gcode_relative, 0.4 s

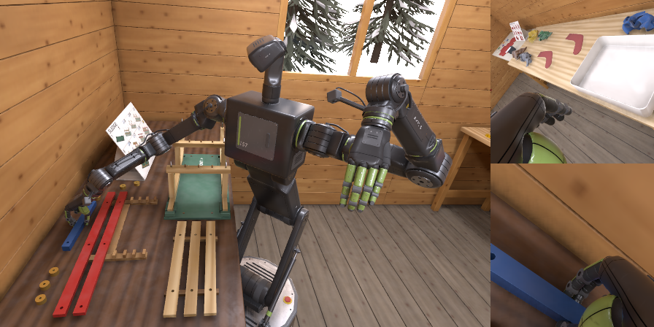R 524 -507 16, -1 0 -100, 63 -78 0, 21, tips 15 28 125, 24 64 126, 7 65 125, -10 41 57, -21 40 52. L 360 400 488, 1 0 -100, -99 -17 -1, 96, tips 15 12 123, 21 -106 124, 4 -106 125, -13 -107 122, -28 -104 102. Base. Camera 947 493 831, -74 -46 -48, -56 82 7

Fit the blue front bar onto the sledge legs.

T1 G91 G1 X0.3 Y-0.4 Z20.8 A0.0 B0.0 C0.0 S6.8
T1 M100 (ring) -0.6 2.4 -1.1
T1 M100 (little) -0.6 1.7 -1.6
